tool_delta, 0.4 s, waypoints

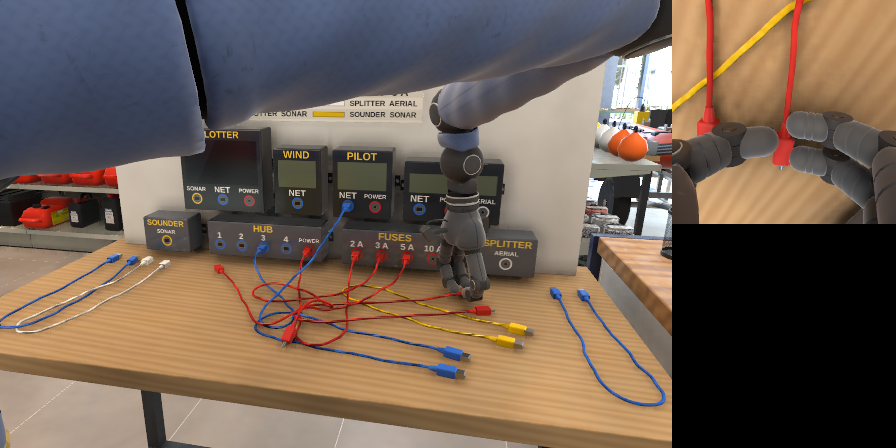R 251 402 885, 9 100 1, -21 1 98, 7, tips 0 -16 158, 15 11 159, -15 15 160. Base. Camera 413, 0 28 96, 100 0 0

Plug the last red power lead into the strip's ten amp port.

R504509442489500450493t500522485i500483490m500479489 B500500500
